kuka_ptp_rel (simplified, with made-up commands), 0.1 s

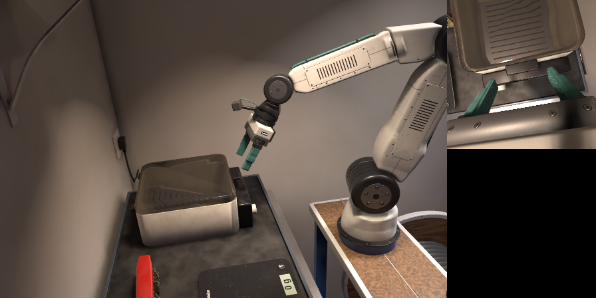R joints 16 -28 137 11 43 -22, 593 -99 1127, 50 0 -87, 0 -100 0, 88. Camera 721 843 1591, -7 -91 -41, -99 12 -9

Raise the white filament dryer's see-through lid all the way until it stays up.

PTP_REL {A1 -0.35, A2 1.22, A3 0.52, A4 0.17, A5 -1.76, A6 -0.05}
